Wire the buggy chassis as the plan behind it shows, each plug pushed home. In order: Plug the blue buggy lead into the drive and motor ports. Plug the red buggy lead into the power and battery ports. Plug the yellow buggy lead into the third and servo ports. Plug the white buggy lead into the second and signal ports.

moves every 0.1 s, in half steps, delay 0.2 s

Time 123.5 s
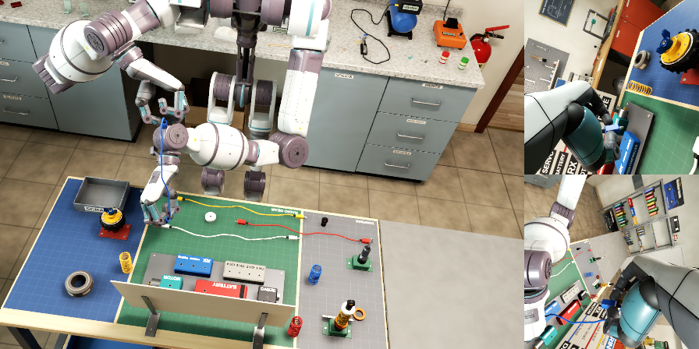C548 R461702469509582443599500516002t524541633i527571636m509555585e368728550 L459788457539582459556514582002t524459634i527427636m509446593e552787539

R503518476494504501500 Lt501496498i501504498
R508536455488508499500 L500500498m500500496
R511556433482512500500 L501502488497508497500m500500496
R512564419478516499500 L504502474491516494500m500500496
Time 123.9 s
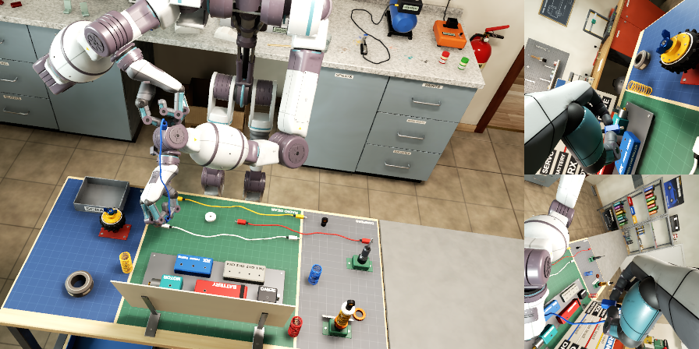C548 R461705466508580441599501514002t524541633i527571636m509555585e369731550 L459788457539582459556514582001t524459632i527429635m509446589e552787539

R514568411476518499500i500497498 L507502459485524493500m500500496e550484477
R516570411475518501500t500503498 L512504449482530490500m500500496
R516568413475516501500t500504498m500500499 L513502443480532489500
R515568415475516501500i501496498m500500498 L511506445482534490500m500499498
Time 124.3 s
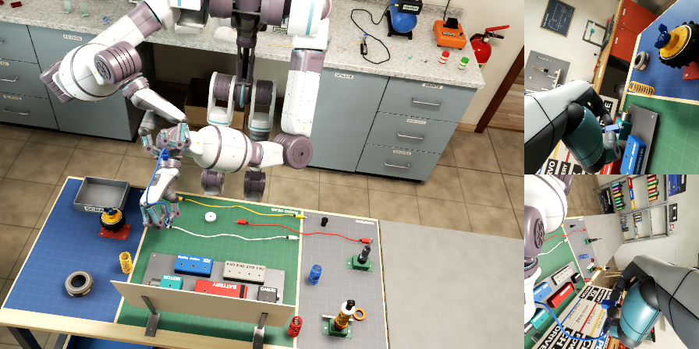C548 R463716451502572431600501504002t523541633i527571636m509555585e373738550 L459788452538578450564516575001t525459632i527429635m509446584e557786537

R513558427478514499500m500500497 L511504443482534490500
R511544443482512500500 L511504443480534489500
R505526468 L513502443479534491500
L513504443481534492500
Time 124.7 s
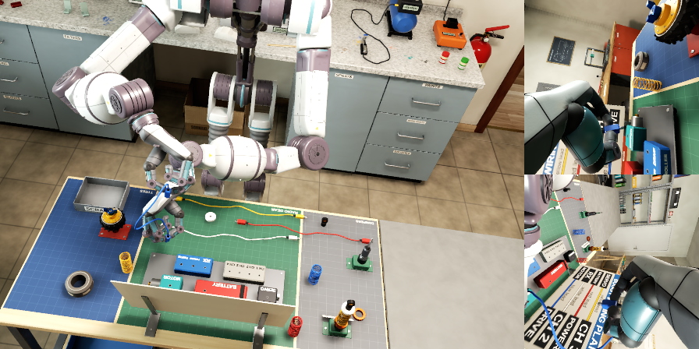C548 R466730432493560420600500491002t523541633i527571636m509555582e381749550 L462789437529565430583519553002t525459632i527429635m509445581e572780530

Rt501503499i500497498 L513502443482534490500e560456469
R498500500498500500500t501502500i500498499m500500501 L511508443482534490500
Rm500500502 L511520443483530492500
Rm500500503 L510536447489524493500
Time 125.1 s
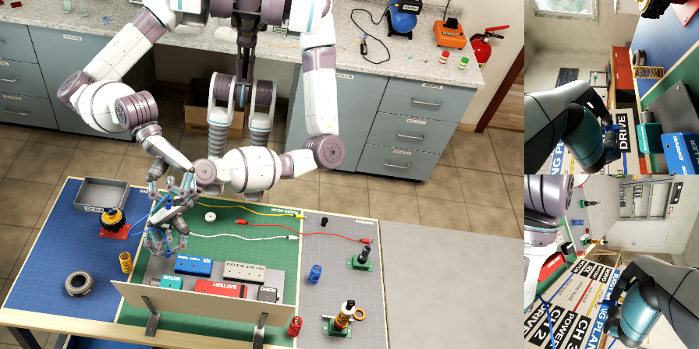C548 R467732429491558419599500489002t523541633i527571636m509555582e381750550 L463789427518555418593518532002t525459632i527429635m509445581e581774526

L509544459495514497500
L506538473
L500528490
hold
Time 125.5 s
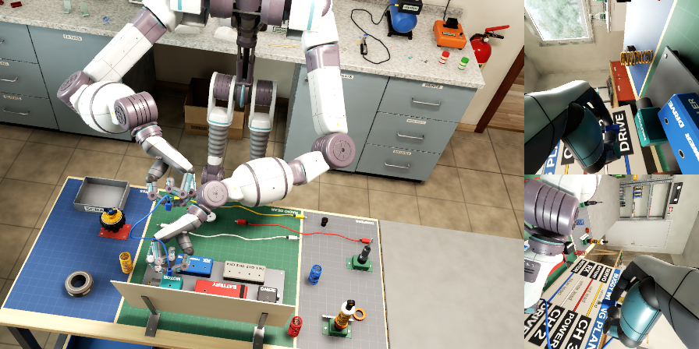C548 R467732429491557418599500489002t523541633i527571636m509555584e381750550 L465796415506547412598515515002t525459632i527429635m509445581e586769523

hold
L502500500
hold
hold
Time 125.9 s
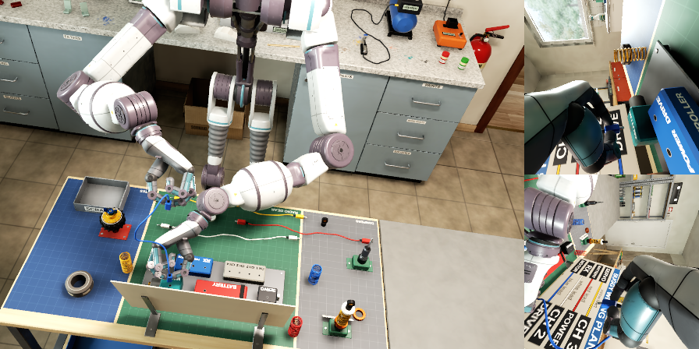C548 R466732429491557418599500489002t523541633i527571636m509555585e381750550 L465798414506547412598516514002t525459632i527429635m509445581e585770523

hold
L498502498498500498500t500495499i500505498
L499506496499500496500t500492498i501507497
L499508496499500496500m500499499
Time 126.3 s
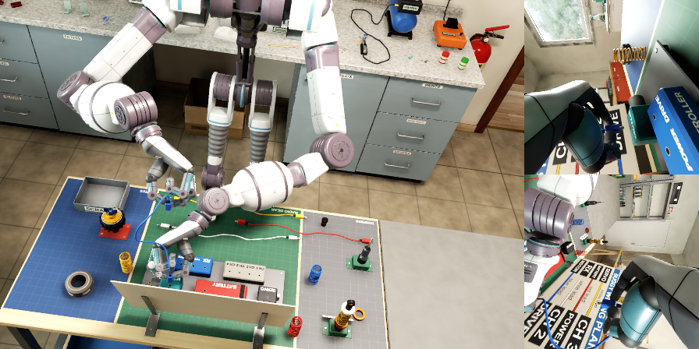C548 R466732429491557418599500489002t523541633i527571636m509555585e381750550 L465798414506547412598515514002t525459632i527429635m509445581e585770523

L498508498499500496500t501492497i502508496m500499498
L498510498499500494500
L498508498
L500506498
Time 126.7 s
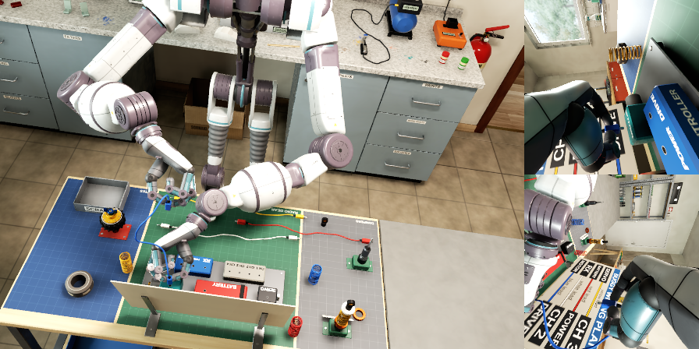C548 R466732429491557418599500489002t523541633i527571636m509555585e381750550 L465800413507545411598511514001t524458633i528429635m509444579e584769522

L500508500
L500508500
L500508500
L500508500
